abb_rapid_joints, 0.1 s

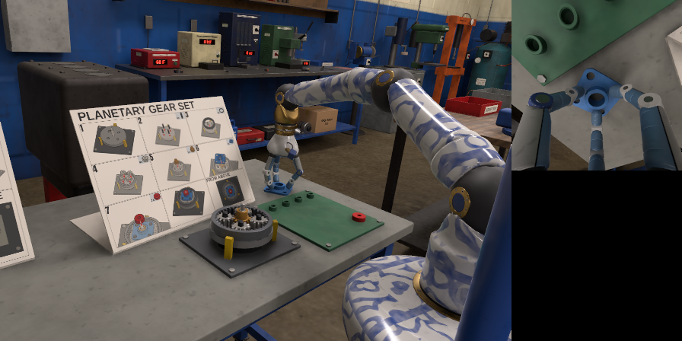R joints 19 65 42 54 -39 73 -28, 679 -10 16, 0 1 -100, 72 70 1, 43, tips 0 -30 146, 26 15 147, -25 14 147. Torso joints 504. Base. Camera -279 599 444, 83 -46 -33, -46 -89 7
MoveAbsJ [18.8,64.7,42.4,54.5,-39.1,72.5,-28.2], vmax, fine, tool0;
g_MoveTo 42.8;
Set_thumb [0.0,-29.5,146.4];
Set_index [25.8,15.0,146.5];
Set_middle [-24.9,14.4,146.9];
Set_torso [504.3];
Set_base [0.0,0.0,0.0];

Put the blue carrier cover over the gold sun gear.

MoveAbsJ [19.0,64.8,42.3,54.9,-39.2,71.9,-28.0], vmax, fine, tool0;
g_MoveTo 33.8;
Set_thumb [0.0,-26.3,146.4];
Set_index [21.8,12.5,146.5];
Set_middle [-19.9,11.4,146.9];
Set_base [0.0,0.1,0.0];
